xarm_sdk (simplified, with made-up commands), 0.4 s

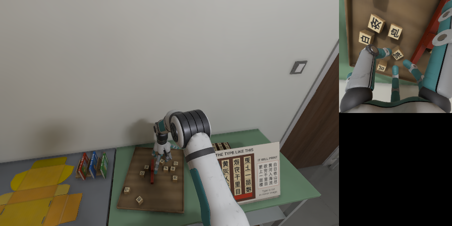R 674 81 60, 0 0 -100, 73 68 0, 39, tips 0 -27 147, 113 -36 129, 16 23 147, -17 22 147, -113 -36 129. Base. Camera 29 170 876, 80 -16 -58, -20 -98 0
arm.set_servo_cartesian([673.7, 80.6, 60.0, -180.0, 0.2, 132.8])
arm.set_gripper_position(212)
arm.move_thumb(0.0, -27.4, 146.6)
arm.move_index(112.5, -36.4, 129.2)
arm.move_middle(16.1, 23.0, 147.0)
arm.move_ring(-16.5, 22.3, 146.6)
arm.move_little(-112.7, -36.3, 129.2)
base.move(0.0, 0.0, 0.0)

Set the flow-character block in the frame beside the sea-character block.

arm.set_servo_cartesian([673.7, 87.0, 43.6, -180.0, 0.2, 132.8])
arm.set_gripper_position(213)
arm.move_thumb(0.0, -27.5, 146.6)
arm.move_index(112.2, -36.7, 129.5)
arm.move_middle(15.9, 23.0, 147.0)
arm.move_ring(-16.7, 22.6, 146.7)
arm.move_little(-112.2, -36.1, 129.5)
base.move(0.1, 0.0, 0.0)
